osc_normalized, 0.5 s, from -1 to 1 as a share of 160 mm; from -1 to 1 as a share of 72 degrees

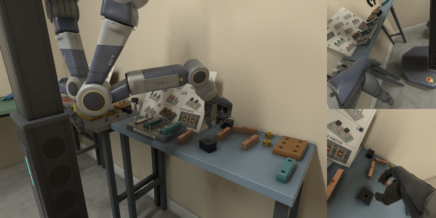R 367 -292 927, 4 3 -100, 98 -20 3, 31, tips 15 24 124, 23 69 125, 7 70 125, -10 40 66, -21 39 59. L 52 321 837, 0 0 -100, -70 71 0, 96, tips 15 12 123, 21 -106 124, 4 -106 125, -13 -107 122, -28 -104 102. Base. Camera -251 -640 1203, 68 67 -30, 69 -72 -4

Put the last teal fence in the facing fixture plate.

[0.001, -0.407, 0.002, -0.005, 0.000, -0.284, 0.35, 0.000, 0.000, 0.000, 0.000, 0.000, 0.000, 0.000, 0.000, 0.000, 0.000, 0.000, 0.000, 0.000, 0.000, 0.000, 0.000, 0.000, 0.000, 0.000, 0.000, 0.000, -1.00, 0.000, 0.000, 0.000, 0.000, 0.000, 0.000, 0.000, 0.000, 0.000, 0.000, 0.000, 0.000, 0.000, 0.000, 0.000, 0.000, 0.000, 0.000]
